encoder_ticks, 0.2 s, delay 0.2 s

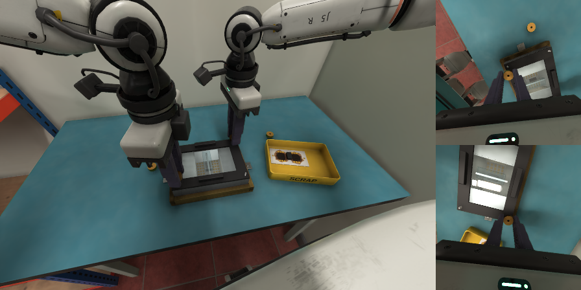R joints 124 39 -121 104 -67 77 150, 449 -194 73, 0 0 -100, 100 -8 0, 23. L joints 132 7 -115 103 -50 68 145, 357 -14 104, 0 0 -100, 92 -40 0, 23. Torso joints 237. Base. Camera 144 -28 406, 64 -24 -73, -36 -93 0
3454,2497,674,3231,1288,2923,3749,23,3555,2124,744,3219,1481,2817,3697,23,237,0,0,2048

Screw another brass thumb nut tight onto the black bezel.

3457,2495,671,3231,1290,2922,3791,33,3555,2124,744,3219,1482,2817,3697,14,237,0,0,2048
